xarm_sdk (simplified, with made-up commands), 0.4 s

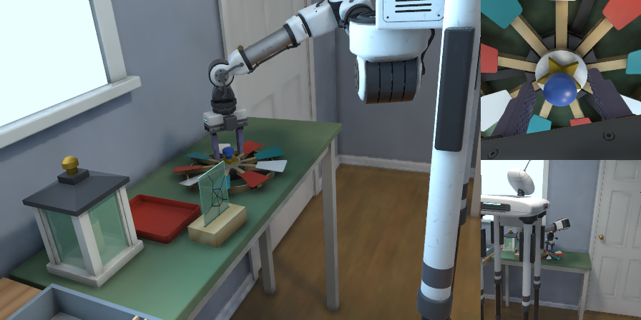R 698 -150 67, 2 2 -100, -60 -80 -3, 60. Base. Camera 62 858 565, 47 -79 -40, -88 -47 -11
arm.set_servo_cartesian([698.1, -149.9, 66.5, -178.3, -0.1, -37.1])
arm.set_gripper_position(464)
base.move(0.0, 0.0, 0.0)

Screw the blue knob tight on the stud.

arm.set_servo_cartesian([696.5, -149.1, 95.3, -178.3, -0.1, -31.7])
base.move(0.0, 0.1, 0.0)
